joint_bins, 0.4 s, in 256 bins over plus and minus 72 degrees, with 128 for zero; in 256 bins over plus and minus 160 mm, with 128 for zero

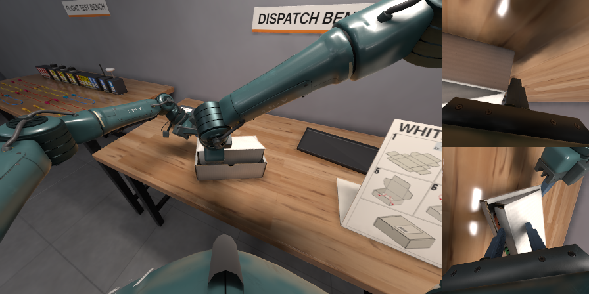R joints 127 3 -122 107 -97 57 11, 468 28 898, 55 2 -84, 83 7 55, 43. L joints 88 28 -97 60 -53 60 -63, 610 79 839, 7 -64 -77, 99 11 1, 0. Torso joints 277. Base. Head 1 40. Camera 114 2 1215, 76 2 -64, 2 -100 0

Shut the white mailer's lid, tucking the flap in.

120 131 133 121 149 132 108 163 128 128 128 128 128 128 128 0 128 128 128 128 128 128
